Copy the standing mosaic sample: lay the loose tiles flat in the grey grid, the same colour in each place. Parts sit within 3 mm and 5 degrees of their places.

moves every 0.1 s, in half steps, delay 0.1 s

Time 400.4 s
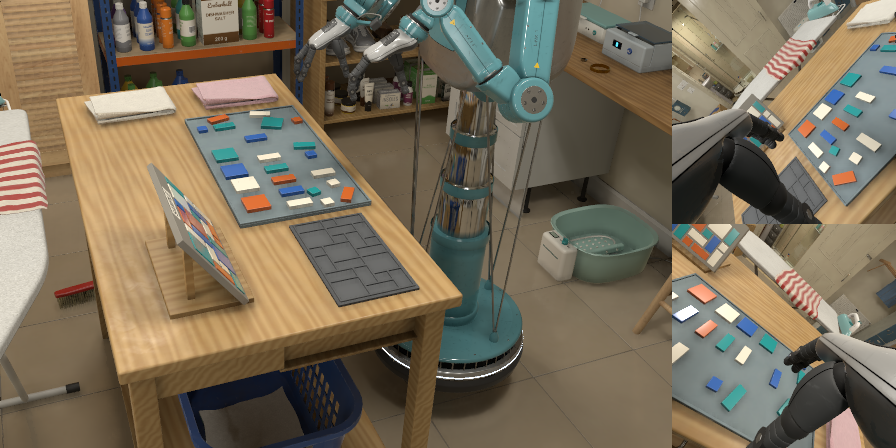C533 R499683704500600500403500475096t515488623i521606624m504606625e535659778 L529665638500600500597500525096t515512623i521394624m504394625e605663627

hold
B501503503
B504510512
B508520524
B511531535
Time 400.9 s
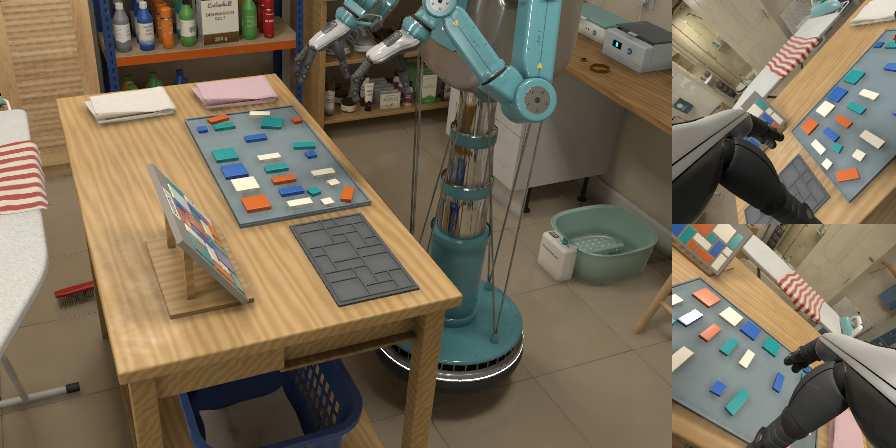C533 R499683699500600500404500472096t515488623i521606624m504606625e534659776 L531665634500600500596500527096t515512623i521394624m504394625e606663625

B514540545
B516547554
B518553561
B519558566
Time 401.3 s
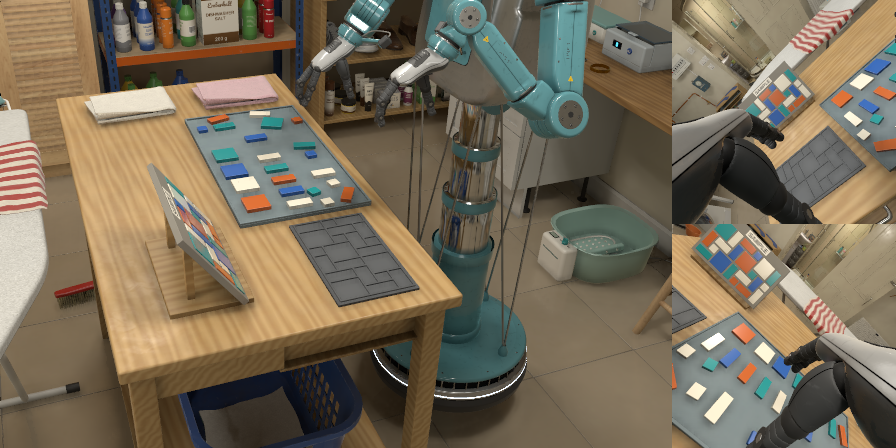C533 R503683664500600500409500458096t515488623i521606624m504606625e526659748 L544665604500600500591500541096t515512623i521394624m504394625e618663609

B520560569
B520561571
B520561570
B519558567
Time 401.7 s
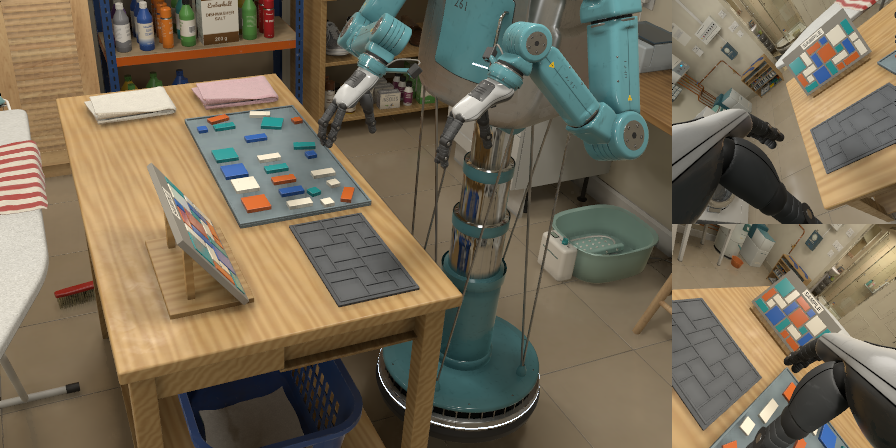C533 R517683615500600500420500440096t515488623i521606624m504606625e522658704 L570665566500600500580500560096t515512623i521394624m504394625e641663587

B518554562
B516548555
B514541547
B511532538
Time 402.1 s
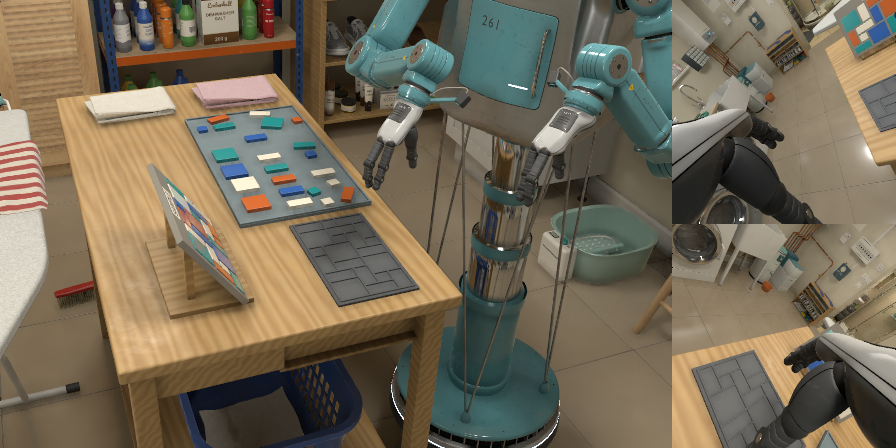C533 R537683577500600501433500426096t515488623i521606624m504606625e526658663 L598665538500600500568500574096t515512623i521394624m504394625e665663572

B508522527
B505512515
hold
hold
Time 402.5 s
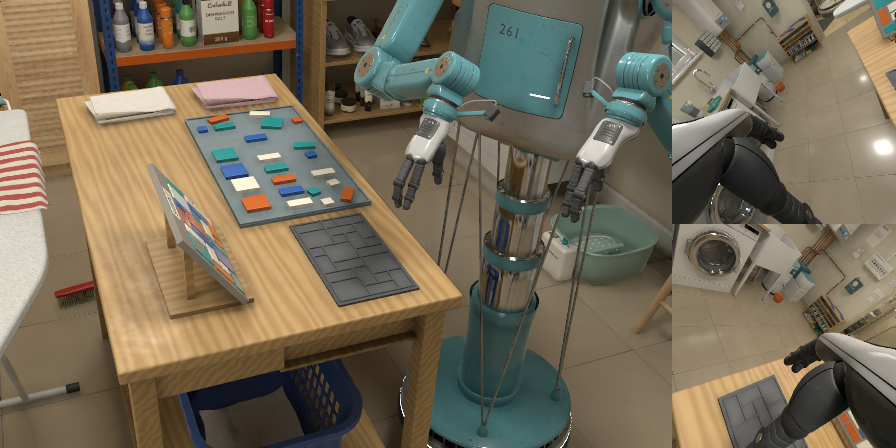C533 R547683564500600500438500422096t515488623i521606624m504606625e530658646 L611665529500600500562500578096t515512623i521394624m504394625e677663567

hold
hold
hold
hold
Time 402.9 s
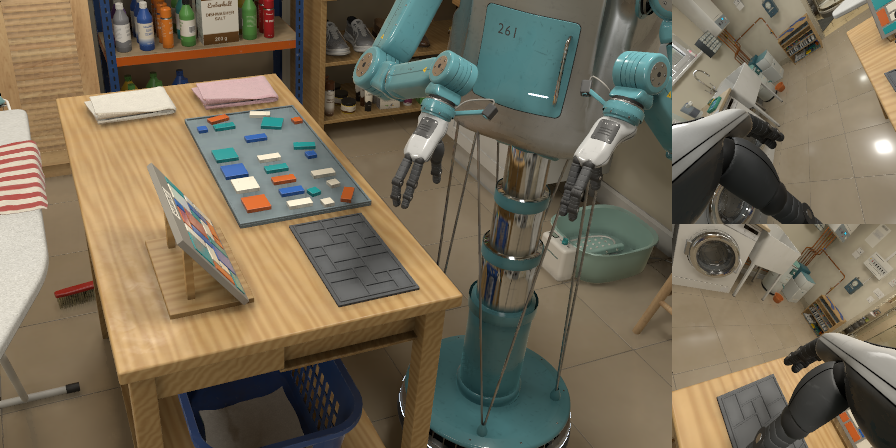C533 R546683565500600500438500422096t515488623i521606624m504606625e530659646 L610665530500600500562500578096t515512623i521394624m504394625e677663567

hold
hold
R500506500e511514502 L500506500e502506500
R500520500e525536506 L500520500e502518498
